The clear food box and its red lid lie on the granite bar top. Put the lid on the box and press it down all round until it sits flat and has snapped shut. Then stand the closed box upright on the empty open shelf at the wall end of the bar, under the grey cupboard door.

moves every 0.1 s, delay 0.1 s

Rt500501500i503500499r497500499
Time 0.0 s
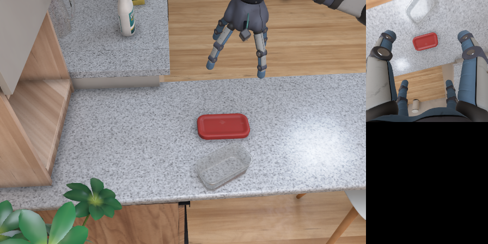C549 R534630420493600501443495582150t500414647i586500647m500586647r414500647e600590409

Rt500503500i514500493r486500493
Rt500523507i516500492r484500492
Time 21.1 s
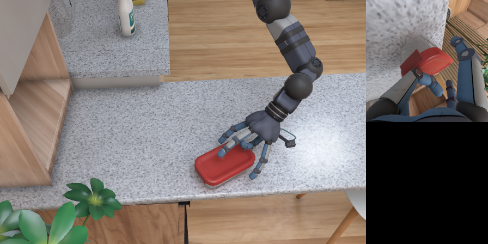C549 R540698390443574465437433461043t500527597i570500652m500586647r431500652e561621459

Ri482500501r518500501
Rt500500501i482500500r518500500
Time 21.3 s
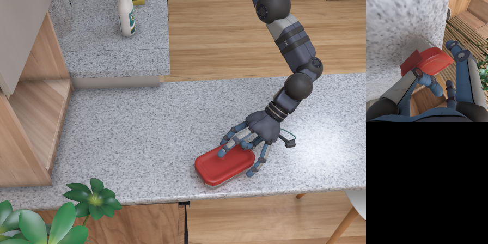C549 R540698390443574465437433461043t500527597i559500653m500586647r442500654e561621459

Ri482499499r518500499
R500498500t500500502
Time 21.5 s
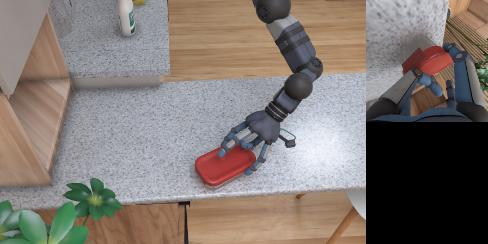C549 R540698390443574465437433461043t500527597i555500654m500586647r445500654e561621459

R498491500500498500500
R495485500500496500500t500500502i483500499
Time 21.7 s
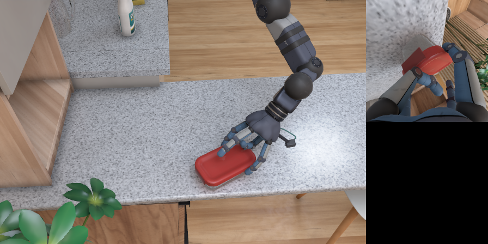C549 R540697390443574465437433461043t500527598i554499654m500586647r446500654e561621459

R491485501500494500500t500500501i483502499
R490487500500493500500t500500499
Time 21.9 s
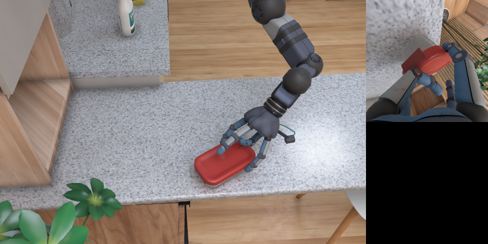C549 R539693390445575463438434458042t500527599i554499654m500586647r446499654e559623462

R493493501500495501500
hold
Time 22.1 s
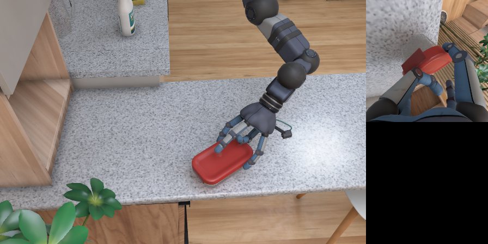C549 R537691390447575460440434455042t500527599i554500654m500586647r446499654e556626465

hold
hold
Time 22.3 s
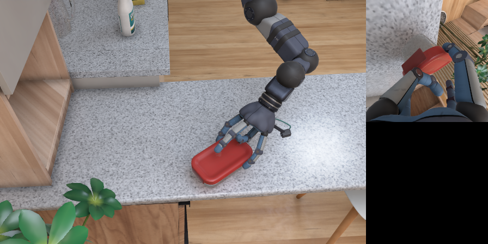C549 R537691390447575460441433454042t500528598i554500654m500586647r446499654e555627466

R484499500
R465498500
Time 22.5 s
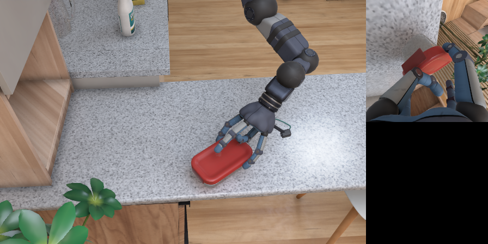C549 R536691390447575460441433454042t500528598i554500654m500586647r446499654e555627466

R449497502500502500500
R444495503500503500500
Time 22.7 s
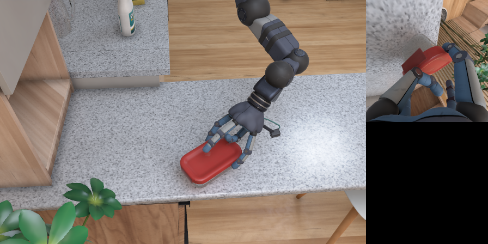C549 R526690391447575460441434455042t500528598i554500654m500586647r446499654e551628468

R440493506499504501500
R440491509499505501500
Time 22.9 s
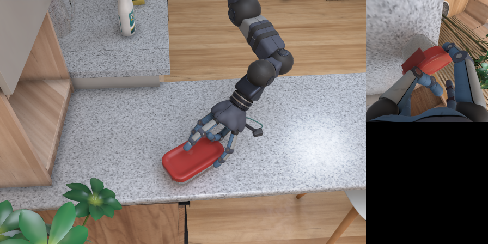C549 R513689391446575462439434456042t500528598i554500654m500586647r446499654e545630470

R441490511499505501500
R441489512499506502500
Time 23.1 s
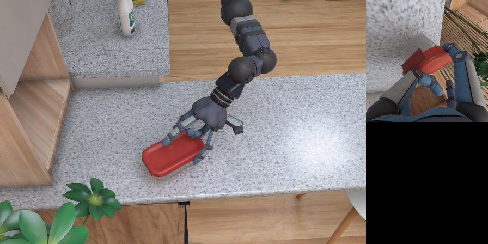C549 R500687393444575464438433459042t500528598i554500654m500586647r446499654e539632472

R442489515499507502500
R443488515499507502500
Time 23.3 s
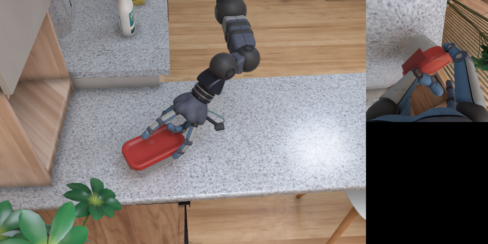C549 R487685396442574466436433462042t500528598i554500654m500586647r446499654e535633474

R443488516499507503500
R443489516499508503500
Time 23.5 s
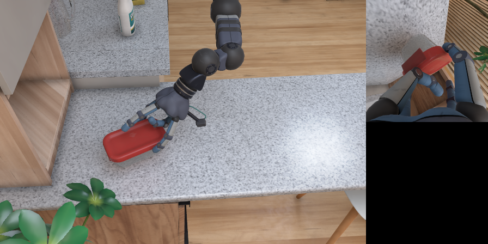C549 R474682400439573469435432466042t500528598i554500654m500586647r446499654e531633475

R443490518499508503500
R443490519499508503500
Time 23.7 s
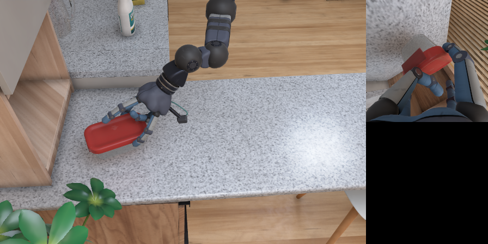C549 R461680403436572472435430470042t500528598i554500654m500586647r446499654e528633474

R443492520499507502500
R443493519500507501500
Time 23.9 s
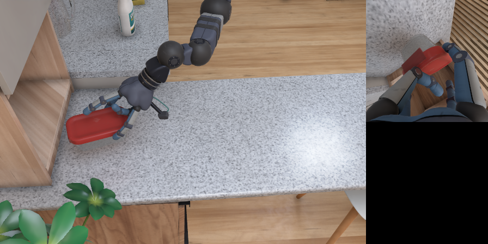C549 R448678408434571475434429474042t500528598i554500654m500586647r446499654e524633474

R443495520500506501500
R443497520499505501500
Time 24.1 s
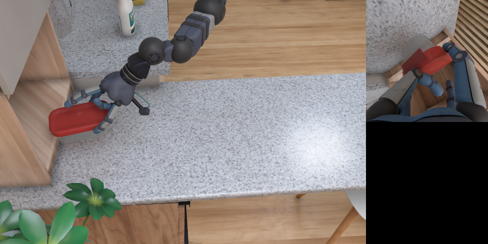C549 R435676412432570479433429478042t500528598i554500654m500586647r446499654e519632473

R443499521500505501500
R443499520500504501500
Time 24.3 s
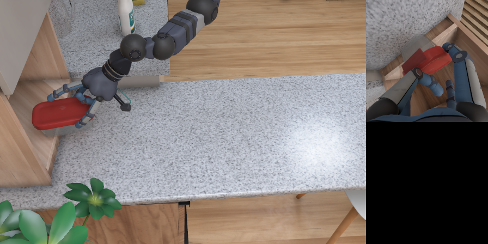C549 R422676417431570481433429481042t500528598i554500654m500586647r446499654e514630472

R443499520
R443500520500501500500
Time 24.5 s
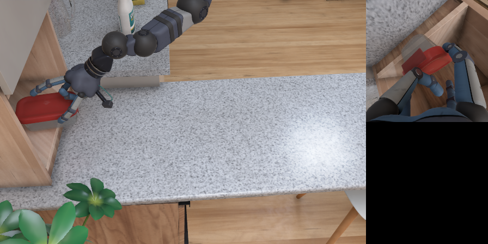C549 R410676421430570483432428482042t500528598i554500654m500586647r446499654e507628470

R446500517
R453501514499500500500
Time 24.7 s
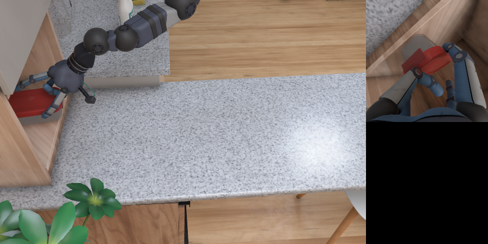C549 R397676426430570484432429482042t500528598i554500654m500586647r446499654e498625470

R469507510
R484511504
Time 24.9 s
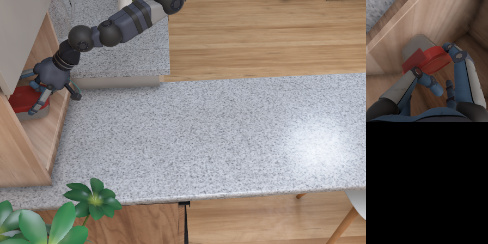C549 R387677429430570484432429483042t500528598i554500654m500586647r446499654e490620469

R495509500t500500502
Rt500497499
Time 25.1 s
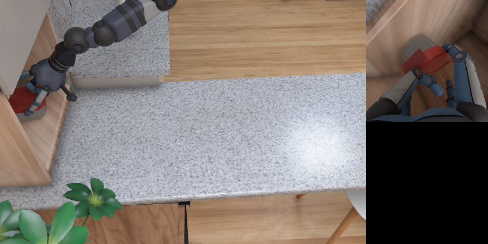C549 R385680430431570484432429483042t500528598i554500654m500586647r446499654e486617469

Rt500495502
R501500499t500494504
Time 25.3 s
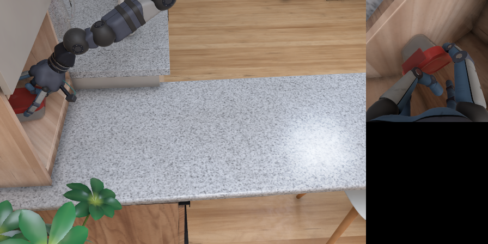C549 R385680429430570483432429483044t500526598i554500654m500586647r446499654e485616469

Rt500495502
Rt500498498
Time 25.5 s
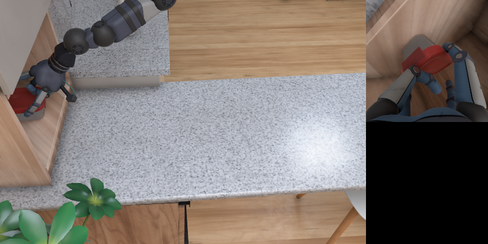C549 R385680429431570483432429483048t500522600i554500654m500586647r446499654e485616469

hold
hold
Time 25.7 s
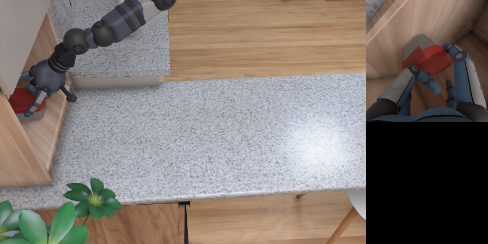C549 R385680429431570483432429483049t500521598i554500654m500586647r446499654e485616469

R500501500
R500503500
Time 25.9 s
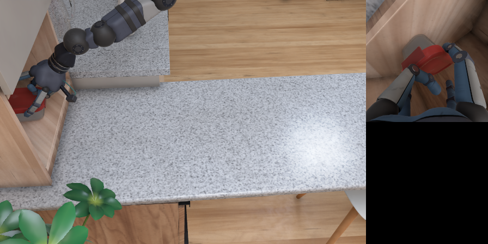C549 R385680429431570483432429483049t500521597i554500654m500586647r446499654e485616469

R500505500
R500506500t500507500
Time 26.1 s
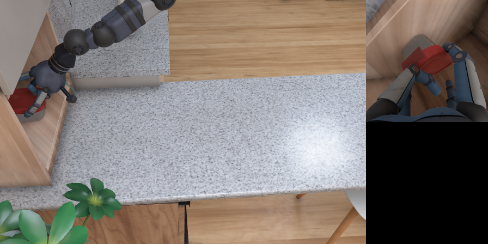C549 R385680429430570483432429483048t500522597i554500654m500586647r446500654e485616469

R500499500t500508495
R501498500t500506492i483499499r517499499
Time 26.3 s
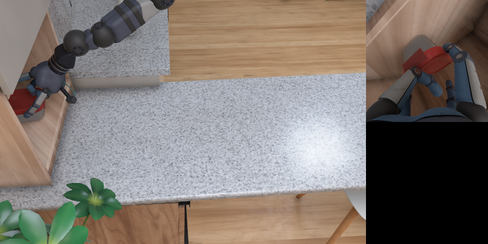C549 R385681429431570484432429483044t500526596i554502654m500586647r446501654e484616468

Rt500502491
Rt500498498
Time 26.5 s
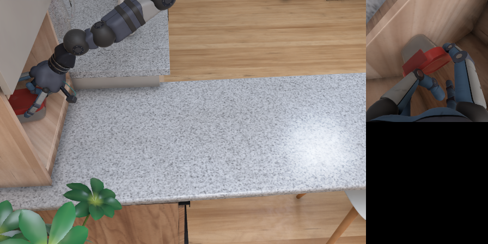C549 R385680429431570483432429483040t500530590i554500654m500586647r446499654e484616469

Rt500498507i483501499r517501499
hold
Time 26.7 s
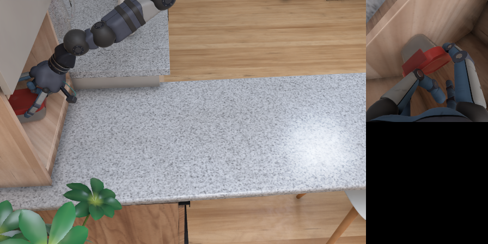C549 R385680429431570483432429483041t500529588i554500654m500586647r446499654e485616469

Rt500497512i513500499r487500499
Rt500496513i518500498r483501498
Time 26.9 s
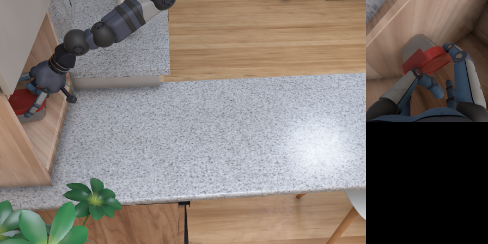C549 R385680429431570483432429483042t500528595i554500654m500586647r446499654e485616469

Rt500495512i518500497r483501497
Rt500500501i510500497
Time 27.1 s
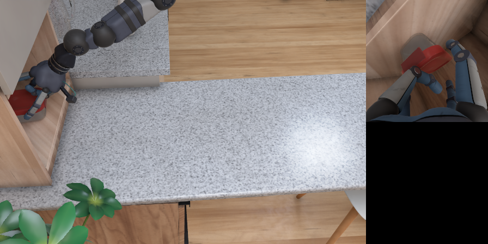C549 R385680429430570483432428483045t500525604i566500653m500586647r434499653e485616469

Rt500501494r496500498
Rt500502493i500500499r500500499
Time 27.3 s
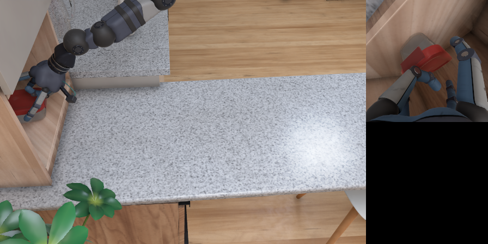C549 R385680429431570483432429483045t500525604i572500651m500586647r429500651e485616469

Rt500501494i499500500
Rt500501495i500500499r499500499
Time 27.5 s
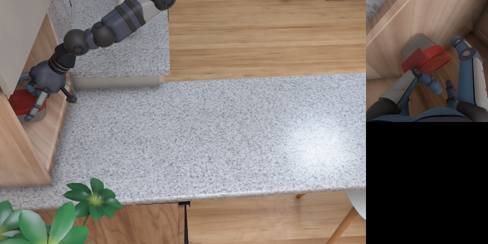C549 R385680429430570483432429483044t500526599i572500651m500586647r429500651e485616469

Rt500501498i503500497r496500497
Rt500501501i504500497r495500497
